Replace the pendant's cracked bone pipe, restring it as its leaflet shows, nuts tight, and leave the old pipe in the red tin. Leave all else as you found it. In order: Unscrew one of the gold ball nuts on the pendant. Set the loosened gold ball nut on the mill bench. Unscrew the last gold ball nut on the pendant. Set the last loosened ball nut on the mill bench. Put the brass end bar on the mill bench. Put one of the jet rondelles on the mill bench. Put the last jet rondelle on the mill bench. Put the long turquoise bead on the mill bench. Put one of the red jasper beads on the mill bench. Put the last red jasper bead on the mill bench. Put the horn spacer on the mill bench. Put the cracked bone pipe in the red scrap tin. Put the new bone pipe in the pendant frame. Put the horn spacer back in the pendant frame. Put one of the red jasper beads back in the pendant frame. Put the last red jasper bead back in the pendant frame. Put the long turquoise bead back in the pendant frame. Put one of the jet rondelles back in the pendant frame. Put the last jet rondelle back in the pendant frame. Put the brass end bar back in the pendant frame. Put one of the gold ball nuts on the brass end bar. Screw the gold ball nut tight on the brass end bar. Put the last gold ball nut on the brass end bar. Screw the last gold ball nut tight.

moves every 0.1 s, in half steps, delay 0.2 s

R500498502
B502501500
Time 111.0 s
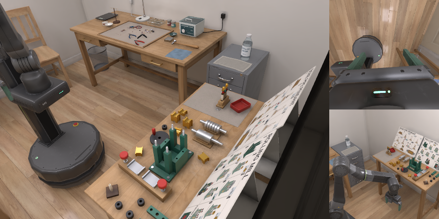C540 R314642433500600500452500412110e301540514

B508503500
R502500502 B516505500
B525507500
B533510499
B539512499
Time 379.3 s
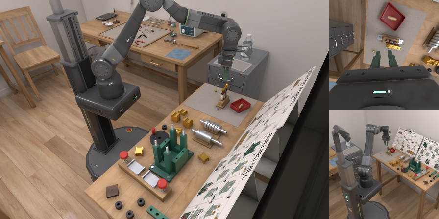C540 R566658489500600500475500403022e483563512

R488514532500424500500
R479532559500450500500
R476546567500460500500
R478556558500462500500
R483564546500464500500
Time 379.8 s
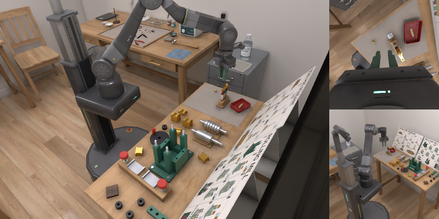C540 R563663498500600500546500411022e483563515

R488566535501464499500
R490558520501462499500
R492546509500466500500
R497530503500480500500
R497520500
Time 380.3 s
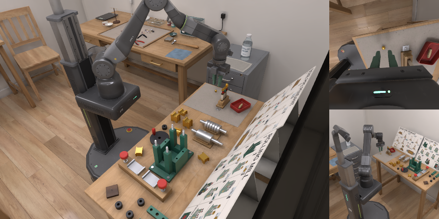C540 R560680508500600500574500433022e486566521

R497510500
R497504500
R499502499
R499500499
hold
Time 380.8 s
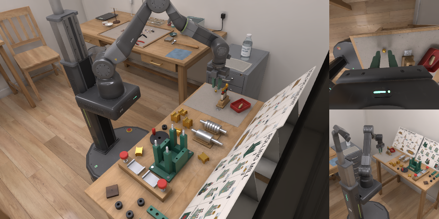C540 R560685508500600500578500437022e488568521

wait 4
R497510500
R497522500
R497524500500498500500
R496518499
R496510499
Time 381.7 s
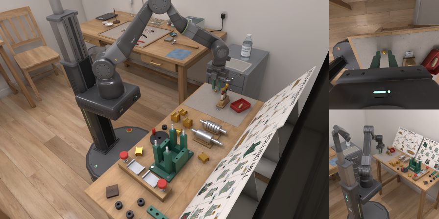C540 R560688508500600500578500437022e490569521

R499506499
hold
hold
hold
R497498500501500499478
hold
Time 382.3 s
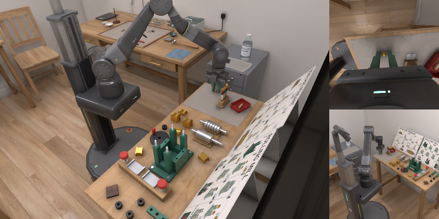C540 R560691508500600500578500438022e491571521

hold
hold
hold
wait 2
R499492499
R499486499
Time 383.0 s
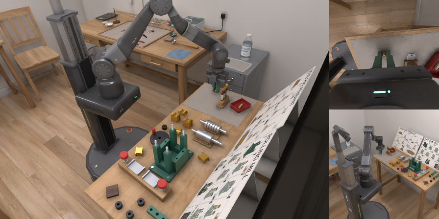C540 R560691508500600500578500438012e491571521

R497478500
R499470499500498500500
R498454496500484500500
R498438487500470500500
R498422472500464500500
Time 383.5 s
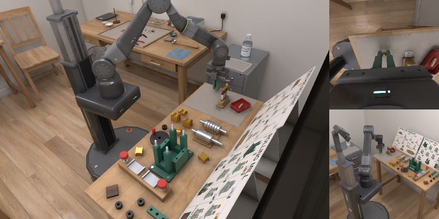C540 R560685508500600500580500440012e489569521

R500416455500464500500
R503418436500464500500
R504428426500462500500
R504444418500462500500
R502458419500462500500
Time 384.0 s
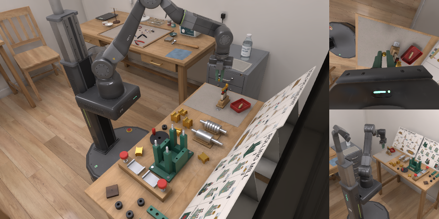C540 R561664496500600501595500470012e482562516

R501476450500460500500
R499492480499456499500
R499506480497456500500
R501514466500464500500
R501518474500480500500
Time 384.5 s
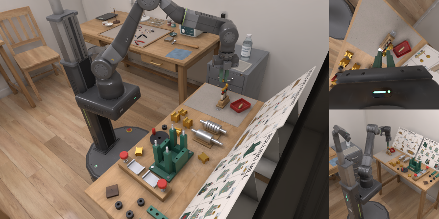C540 R561658481500600500599500513012e481562508

R499516492
R497512500
R497508500
hold
hold
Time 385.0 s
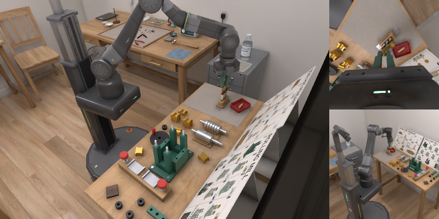C540 R562662478500600500598500522012e483564507

R497498500
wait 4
R497500500501498499500
R497504500
R499506499
R499508499
R497506500
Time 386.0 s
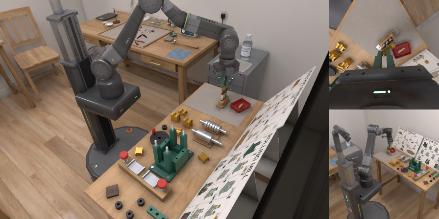C540 R562662478500600501597500523012e483564506

R497506500
R497506500
hold
hold
R497500500500546500500
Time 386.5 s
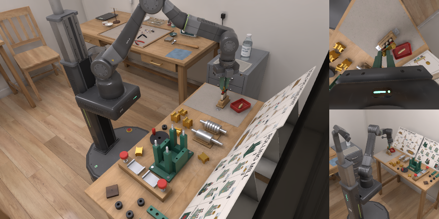C540 R562664478500600501597500523012e484564506

R497500500500590500500
R497500500500606500500
R497500500500606500500
R497500500500606500500
R497500500501608501500
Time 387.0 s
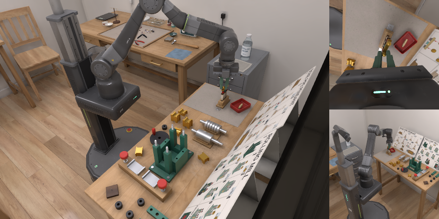C540 R562665478501600500592499460012e483564506

R497500500501608501500
R497500500500606500500
R497500500500606500500
R497500500500606500500
R499500499501608501500
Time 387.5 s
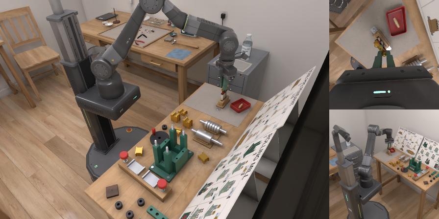C540 R562665478501600499514499401012e484564507

R499500499500608500500
R497500500500606500500
R497500500500606500500
R497500500500606500500
R497500500500608500500
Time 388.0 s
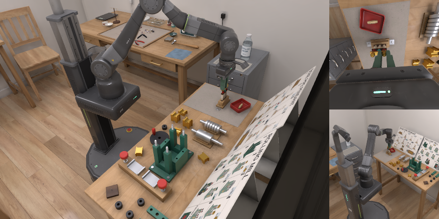C540 R562665478500600500430500429012e484564506

R497500500500608500500
R497500500500606500500
R499500499500606500500
R499500499500606500500
R497500500500608500500
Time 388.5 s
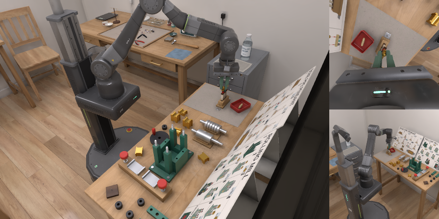C540 R562665478500600500402500522012e484564506

R497500500499608499500
R497500500500606500500
R500500500500598500500
R500500500500562500500
hold
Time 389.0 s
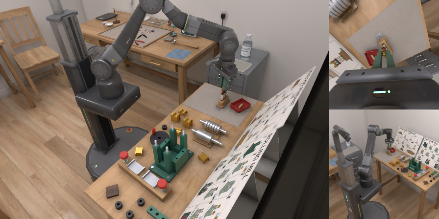C540 R562665478500600501476499597012e484565506

hold
R497500500500500500500
hold
R497500500500500500510
R497500500500498500507
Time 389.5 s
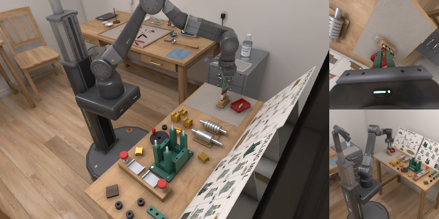C540 R562665478500600501495499600012e484565506

hold
hold
hold
hold
R499496499499492499500
R499496499499454499500
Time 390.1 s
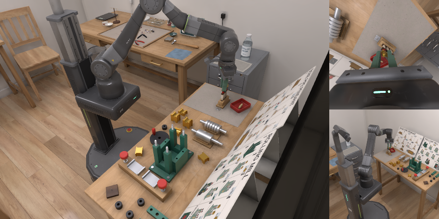C540 R562665478499600501495499600019e484565506

R499498501500412500500
R499500501500394500500
R497500500500390500500
R497498500500390500500
R499498499500390500500
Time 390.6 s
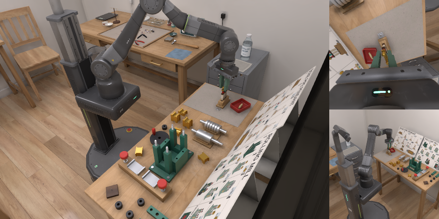C540 R562665478500600500427500568019e484565507

R499498499500390500500
R499498499501390501500
R497498500501390501500
R497498500500390500500
R497498500500390500500
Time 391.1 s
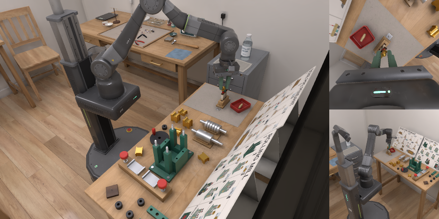C540 R562665478499600500402499481019e484565506

R497498500500390500500
R499498499501390499500
R499498499501390499500
R497498500500392500500
R497498500500392500500
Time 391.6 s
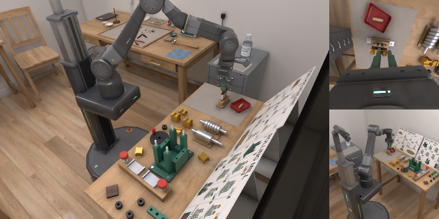C540 R562665478500600500478500403019e484564506

R497498500500390500500
R497500500500390500500
R497500500500390500500
R499498499500390500500
R499498499500390500500
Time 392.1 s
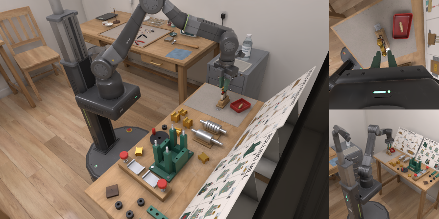C540 R562665478500600500573500432019e484564506

R497498500500390500500
R499498501501390499500
R497498500501390499500
R499498499499390499500
R499498499499390499500
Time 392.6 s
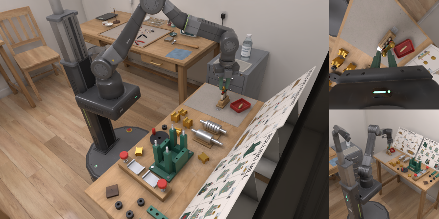C540 R562665478500600501596500529019e484565506

R497498500500390500500
R497498500500398500500
R497498500500438500500
R497498500500478500500
hold
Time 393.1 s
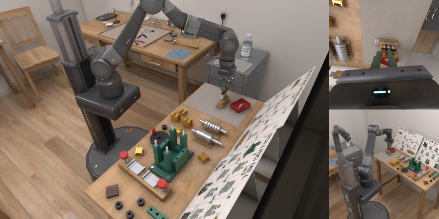C540 R562665478500600500539500592019e484565506

hold
R497498500501502499481
hold
R499498499500500500500
hold
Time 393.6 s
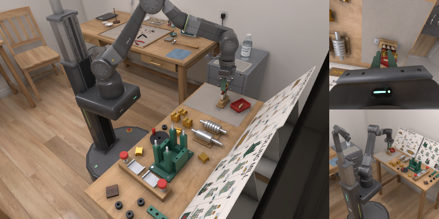C540 R562665478500600500536500593019e484564506

hold
hold
R497500500500508500500
R497500500500546500500
R497500500500588500500
R497500500500606500500
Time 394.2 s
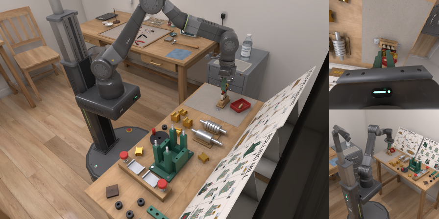C540 R562665478500600500538500593012e484564506

R497500500500610500500
R499500499500610500500
R499500499500610500500
R497500500500610500500
R497500500500610500500
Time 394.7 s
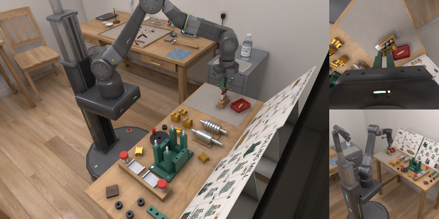C540 R562665478500600500597499523012e484564506

R497500500500610500500
R497500500501610501500
R497500500501610501500
R497500500500610500500
R496500499500610500500
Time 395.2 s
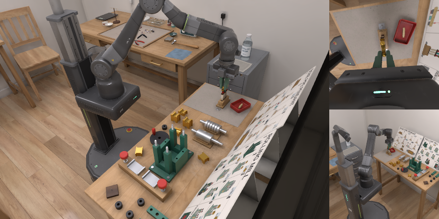C540 R562665478501600500568499427012e484564506

R496500499501610501500
R499500499501610501500
R499500499500610500500
R497500500500610500500
R497498500500610500500
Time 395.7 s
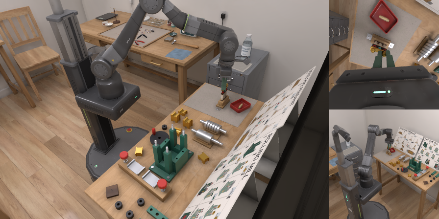C540 R562665478500600500471500404012e484564506

R497498500499608501500
R499498499499608501500
R499500499500610500500
R497500500499610499500
R499498501499610499500
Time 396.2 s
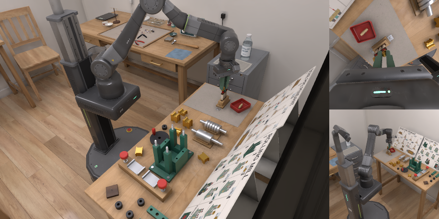C540 R562665478499600500401499487012e484565506

R499498501500610500500
R499500499501610499500
R499500499499610499500
R497498500499610499500
R499498501500602500500
